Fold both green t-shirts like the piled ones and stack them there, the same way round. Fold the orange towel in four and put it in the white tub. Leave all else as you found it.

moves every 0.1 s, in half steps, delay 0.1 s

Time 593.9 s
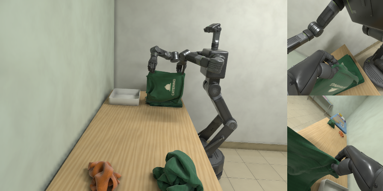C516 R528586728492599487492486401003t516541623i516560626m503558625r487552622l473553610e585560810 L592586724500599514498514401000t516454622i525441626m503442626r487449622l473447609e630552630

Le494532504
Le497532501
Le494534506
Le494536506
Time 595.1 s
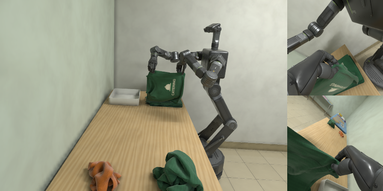C516 R528586728492599487492486401003t516541623i516560626m503558625r487552622l473553610e585560810 L592586724500599514498514401000t516454622i525441626m503442626r487449622l473447609e625578637

Le480566544
Le480566552
R502504505 L504504508e483556549
R504514512502500501500e498500512 L504514514496500501500e491536533
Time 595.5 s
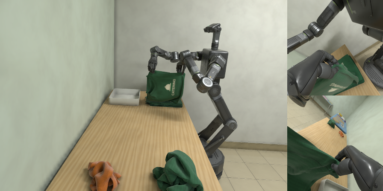C516 R528586728492599487492486401003t516541623i516560626m503558625r487552622l473553610e585561810 L592586724500599514499514401000t516454622i525441626m503442626r487449622l473447609e621592646

R504526518504502499500e499498521 L506524519
R506526519504502499500e497496520 L507528522494500500500
R507530524504500499500e499504521 L506530525
R505532534e500512530 L505534534496500501500
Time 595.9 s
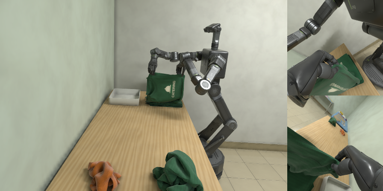C516 R529592731492599490492489401003t516541623i516560626m503558625r487552622l473553610e584561814 L592592728501599511499511401000t516454622i525441626m503442626r487449622l473447609e620598651

R504538542502500501500 L506538542
R505538546502500501500 L507538547
R505538546 L505538546497500501500
R506538544503500499500 L506536544
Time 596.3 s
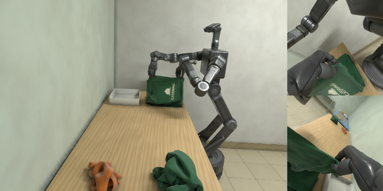C516 R529600740492599491492491401003t516541623i516560626m503558625r487552622l473553610e585565822 L593600736500600509499509400000t516454622i525441626m503442626r487449622l473447609e619602656

R504538544 L506538544
R506538544 L506538544498500499500
R506536544502500501500 L505538546
R503538546 L505538546497500501500
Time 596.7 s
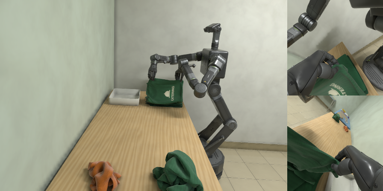C516 R530609748493599492492492401003t516541623i516560626m503558625r487552622l473553610e587570830 L594609745501600507499507400000t516454622i525441626m503442626r487449622l473447609e618607662

R503538546503500499500 L506538544
R503538546503500499500 L506538544497500501500
R506536542 L506538544
R506538544504500501500 L506538544
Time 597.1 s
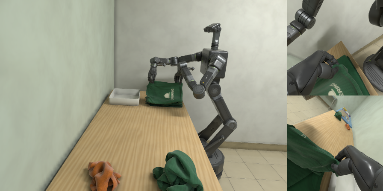C516 R530616757493600494492493401003t516541623i516560626m503557625r487552622l473553610e589575836 L594616753500600506499506400000t516454622i525441626m503442626r487449622l473447609e618612668

R504538544 L506536544497500501500
R503536546503500499500 L505536546
R504534548501500496500 L506536549
R504534548501500496500 L506536549
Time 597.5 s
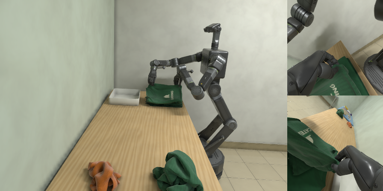C516 R531625767493600496492495400002t516541623i516560626m503557625r487552622l473553610e592579842 L595625764500600504498504400000t516454622i525441626m503442626r487449622l473447609e618616676

R502534547501502496500 L504534548500500500500
R502534547 L504534548
R502534547501500498500 L505534546
R505536546501500496500 L505534546499500502500
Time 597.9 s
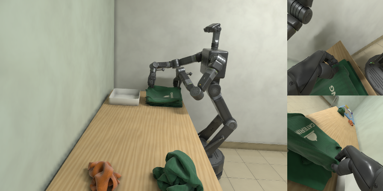C516 R531633777496600496492496400002t516541623i516560626m503557625r487552622l473553610e595583847 L595633774500600504499504400000t516454622i525441626m503442626r487449622l473447609e619619684

R503534546501500496500 L505536546497500501500
R502534547501500496500 L504534548
R502534547501500496500 L505534546
R503534546 L505534546500500500500e494502530
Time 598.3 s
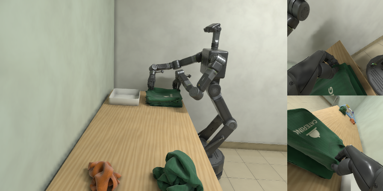C516 R532641787499600496492496400002t516541623i516560626m503557625r487552622l473553610e598586850 L596641784500600503498503400000t516454622i525441626m503442626r487449622l473447609e620622692

R504528537501500498500 L504528537e490498522
R503514520 L502512520
L503502503
hold
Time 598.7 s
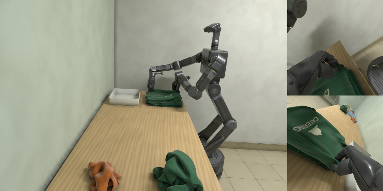C516 R532646794500600496492496400002t516541623i516560626m503557625r487552622l473553610e600588852 L596646791500600502498502400000t516454622i525441626m503442626r487449622l473447609e619623697

hold
hold
R501498498
L501498498
L499498496
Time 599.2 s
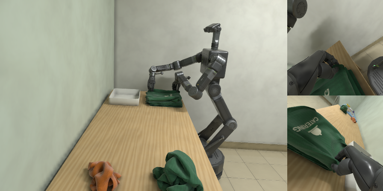C516 R532646794500600497492497400002t516541623i516560626m503557625r487552622l473553610e600588852 L596646791500600503498503400000t516454622i525441626m503442626r487449622l473447609e619623696

hold
hold
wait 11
R503496499502500501500
hold
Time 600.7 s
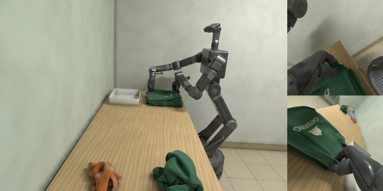C516 R532646794500600497492497400002t516541623i516560626m503557625r487552622l473553610e600588852 L596646790500600503498503400000t516454622i525441626m503442626r487449622l473447609e619623696

hold
hold
hold
R501498498
hold
hold
hold
L503498499
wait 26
R502498501
R501498503t503529485i504478491m501491496r500501500l500501500 L502500501t503475486i495520491m501510495r500499500l500499500
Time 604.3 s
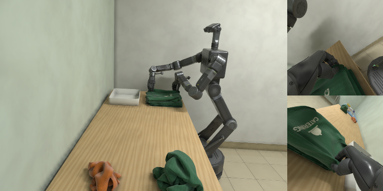C516 R532646794500600497492497400002t516541623i516560626m503557625r487552622l473553610e600588852 L596646790500600503498503400000t516454622i525441626m503442626r487449622l473447609e619623696

R501500503t501513495i504487496m501497499r500504500l500505500 L501500503t501491496i496510496m501504497r500495500l499495500
Rt499498500i502497499m501501500r500507500l499508500 Lt500506501i497503498m501501499r500493500l500495500
R502498501t496490501i498504499m500506500r500510500l500510500 L504498501t500516502i499496499m501495499r501489500l500492500
R502498501t496494501i500500499m500501500r500504500l500504500 L504498501t500512503i499500500m501500500r501496500l500495500
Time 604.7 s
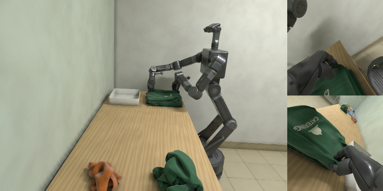C516 R532646794500600497492497400006t517538624i520559626m504559625r487557622l472559610e600588852 L596646791500600503498503400001t515458623i521442625m504441625r487443622l472443609e619623697

R503498503t497490500i501506499m500507500r500507500l500507500 L501498503t500514501i500493500m500494500r500493500l500493500
Rt499495500i500503500m500502500r500502500l500503500 L501500503t500505500i500497500m500497500r500497500l500495500
R502498501t500493500i500508500m500507500r500508500l500508500 Lt500507500i500492500m500492500r500492500l500491500
R502496501t501499500i500502500m500502500r500503500l500503500 L502496501t500501500i500498500m500498500r500498500l500497500
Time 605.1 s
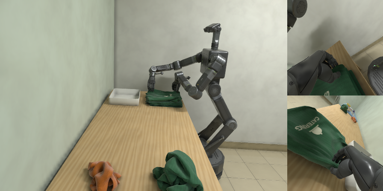C516 R532646795500600497492497400021t514528624i521564625m504564625r487564622l472566610e600588852 L596646791500600503498503400020t515472624i521436625m504437625r488436622l472435609e619623697

R502484501t501494500i500507500m500507500r500508500l500507500 L502484501t500505500i500494500m500494500r500493500l500493500
R502472501t501498500i500502500m500502500r500502500l500502500e497484509 L503472499t500501500i500498500m500498500r500498500l500498500
R501464498t500493500i500507500m500507500r500506500l500507500e494480511 L501464498t500507500i500493500m500493500r500493500l500492500
R501462496t500498500i500502500m500502500r500502500l500502500 L501464498t500502500i500498500m500498500r500498500l500498500
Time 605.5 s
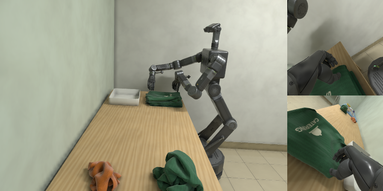C516 R532643796500600498492497400031t515524624i521570625m504570625r487570622l472572610e600587853 L596643792500600503498503400029t515475624i521431625m504431625r488430622l472429609e618622698

R501462496t500494500i500506500m500506500r501506500l500507500 L501464498t500507500i500493500m500493500r500493500l500493500
R503460497t500498500i500502500m500502500r501502500l500502499 L501462496t500502500i500498500m500498500r500498500l500499500
R505450487t500495500i500505500m500505500r500505500l500505499 L499450485t500506500i500494500m500494500r500495500l500494500
R505438472t500498500i500502500m500502500r500502500l500502500 L495436473t500502500i500499500m500498500r500499500l500498500
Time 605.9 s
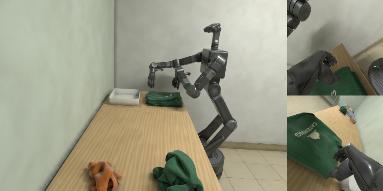C516 R532636795500600497492497400040t515519624i521575625m504575625r488575622l472577610e600584855 L596636792500600503499503400040t515480624i521426625m504426625r488425622l472423610e615621699

R506430464t500495500i500504500m500504500r500504500l500504500 L491430465t500505500i500496500m500496500r500496500l500495500
R505428461t500498500i500502500m500502500 L489430464t500502500i500498500m500498500r500498500l500498500
R506428464t500496500i500503500m500504500r500504500l501503500 L489432464t501504500i500496500m500496500r500496500l500496500
R506430466t500498500m500502500r500502500e486464493 L491432465t501502500i500498500m500498500l500499500
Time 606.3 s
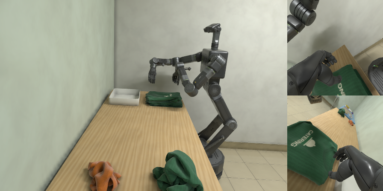C516 R533621788499600497492497400048t515516624i521578625m504578625r488579622l472581609e597579855 L594621785500600503499503400048t514484624i521422625m504422625r487422622l472419610e610617698

R507430467t500496500i500503500m500503500r500503500l500503500 L490430467t500504500i500497500m500497500r500496500l500497500
R507434467l500502500 L492434470
R505458479 L497458480t500502500i500498500
hold
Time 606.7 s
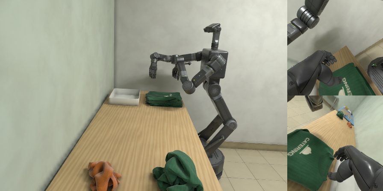C516 R534608781500600497492497400054t515512624i521581625m504581625r488582622l472584609e594572853 L591608778500600503499503400054t515488624i521419625m504419625r487418622l472416610e604611696

hold
R502498501
hold
hold
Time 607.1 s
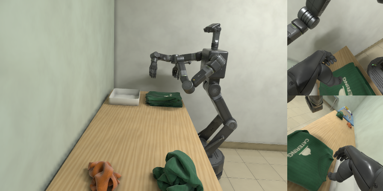C516 R534607781500600497492497400055t515512624i521581625m504582625r488582622l472585609e594571853 L591607778500600503499503400055t515488624i521418625m504418625r487418622l472416610e603610696

hold
R502498494
hold
hold
hold
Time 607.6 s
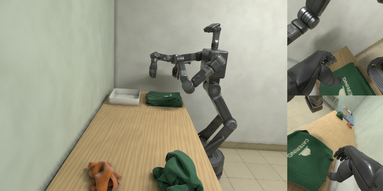C516 R534607781500600497492497400055t515512624i521581625m504582625r488582622l472585609e594571852 L591607778500600503498503400055t515488624i521418625m504418625r487418622l472416610e603610696

R507494511500514500500
R510490525500528500500
R512490532500536500500
R512490532500536500500
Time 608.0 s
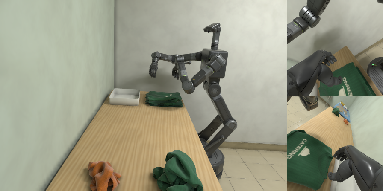C516 R535606784499600498479498402055t515512624i521581625m504582625r488582622l472585609e596571856 L591607778500600503498503400055t515488624i521418625m504418625r487418622l472416610e603610696

R511490529500534500500
R511490529500534500500
R511490529500536500500
R511490529500536500500e525486536
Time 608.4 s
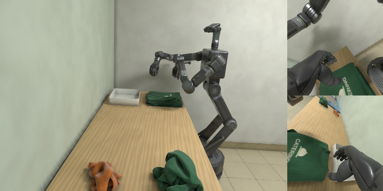C516 R537604791499600498455497411055t515512624i521581625m504582625r488582622l472585609e601570865 L591607778500600503498503400055t515488624i521418625m504418625r487418622l472416610e603610696

R511490529500534500500
R513490530500534500500
R513490530500534500500
R511490529500534500500
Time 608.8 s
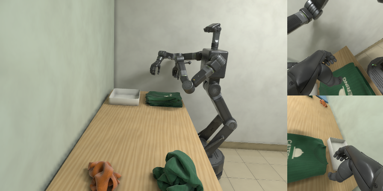C516 R539603797498600498434497425055t515512624i521581625m504582625r488582622l472585609e607568873 L591607778500600503498503400055t515488624i521418625m504418625r487418622l472416610e603610696

R512490527500536500500
R512490527500536500500
R511488529500534500500
R511488529500534500500
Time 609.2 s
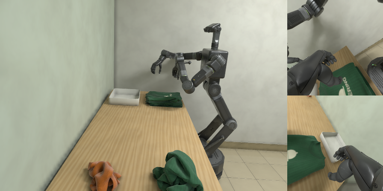C516 R541601804498600498417497445055t515512624i521581625m504582625r488582622l472585609e611567877 L591607778500600503498503400055t515488624i521418625m504418625r487418622l472416610e603610696

R511490529502534501500
R512490527502536501500
R512490527500534500500
R512488527500534500500
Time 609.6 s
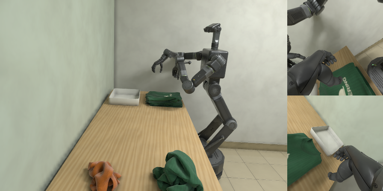C516 R543600810497600499405497468055t515512624i521581625m504582625r488582622l472585609e615566881 L591607778500600503498503400055t515488624i521418625m504418625r487418622l472416610e603610696

R511490529501534498500e507488509
R511490529500536500500
R511490529500536500500
R510490525500532500500
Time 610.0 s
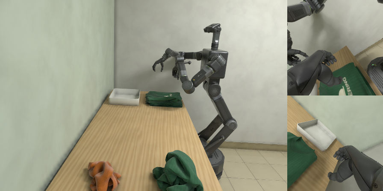C516 R545598817497600499400497493055t515512624i521581625m504582625r488582622l472585609e617564883 L591607778500600503499503400055t515488624i521418625m504418625r487418622l472416610e603610696

R507492515502520501500
hold
hold
hold
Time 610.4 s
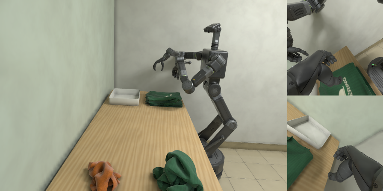C516 R546597820497600500400497505055t515512624i521581625m504582625r488582622l472585609e617564883 L591607778500600503498503400055t515488624i521418625m504418625r487418622l472416610e602610696

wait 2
L503498499500502500500
L508496503502506501500e496494494
L513494507506510500500e495492490
L518490510511514498500e496492488
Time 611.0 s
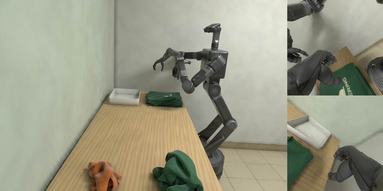C516 R546597820497600500400497505055t515512624i521581625m504582625r488582622l472585609e617564883 L592607779500600503497503400055t515488624i521418625m504418625r487418622l472416610e602609696

L524488515516518497500e496494488
L529484519518522496500e495492485
L537480521523526495500e493488485
L541474523528528493500e494486481
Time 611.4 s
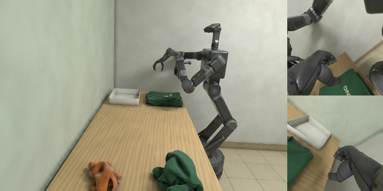C516 R546597820497600500400497505055t515512624i521581625m504582625r488582622l472585609e617564883 L596605782503599513484513402055t515488624i521418625m504418625r487417622l472416610e601608694

L545470522531528490500e493486476
L545462522536526489500e493484476
L545456522539524484500e492482474
L540448520541520480500e493480472
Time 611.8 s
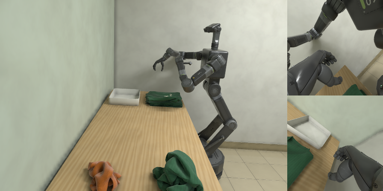C516 R546597820497600500400497505055t515512624i521581625m504582625r488582622l472585609e617564883 L605599789514594532467535413055t515488624i521418625m504418625r487417622l472416610e599604689

L531442519544512477500e493478470
L519436517545504475500e495476466
L504432514543496473500e495476466
L481428512542486470500e495474465
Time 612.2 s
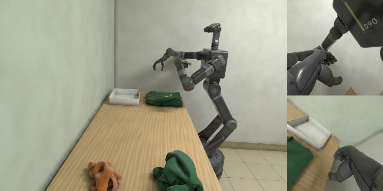C516 R546597820497600500400497505055t515512624i521581625m504582625r488582622l472585609e617564883 L613586794531576557466565431055t515488624i521418625m504418625r487417622l472416610e598599683

L459428509540474470500e496472463
L435430505536462470500e497468461
L412438497530454470500e499466460
L394450488521446469500e501466460
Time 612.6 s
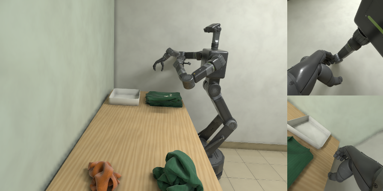C516 R546597820497600500400497505055t515512624i521581625m504582625r488582622l472585609e617564883 L604570798532550581493586450055t515488624i521418625m504418625r487417622l472416610e596593675

L378466479512440470500e504464459
L368486464504434472500e506462458
L367510451493432470500e508462458
L371532438483432469500e509466463
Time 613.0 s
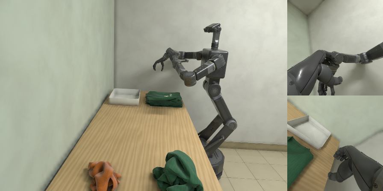C516 R546597820497600500400497505055t515512624i521581625m504582625r488582622l472585609e617563883 L578563794503537593530588464055t515488624i521418625m504418625r487417622l472416610e597585667

L378550424475434470500e509462461
L396562409468438470500e513464462
L414564396463442468500e515462463
L436562386460448469500e517460464
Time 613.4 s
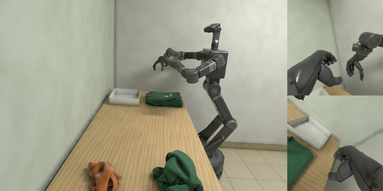C516 R546597820497600500400497505055t515512624i521581625m504582625r488582622l472585609e617564883 L550573778472554579563572473055t515488624i521418625m504418625r487417622l472416610e599577658

L458552384460454469500e518464466
L479542385462458470500e517462470
L497532389462464470500e519466469
L510526393464470470500e520468473
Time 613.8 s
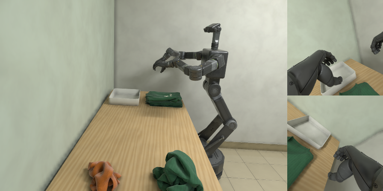C516 R546597820497600500400497505055t515512624i521581625m504582625r488582622l472585609e617564883 L540586753465580548586548482055t515488624i521418625m504418625r487417622l472416610e603570651

L522520402466476471500e519470475
L531516411469480472500e518472479
L535512423473486474500e520478479
L536506434477490475500
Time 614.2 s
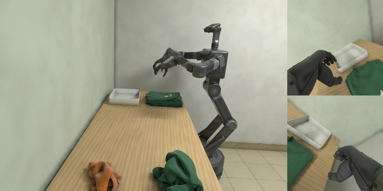C516 R546597820497600500400497505055t515512624i521581625m504582625r488582622l472585609e617564883 L544592731477595521596525490055t515488624i521418625m504418625r487417622l472416610e608564645

L534504444478490478500
L533504454481492481500
L529502466486496486500
L521500476491498490500
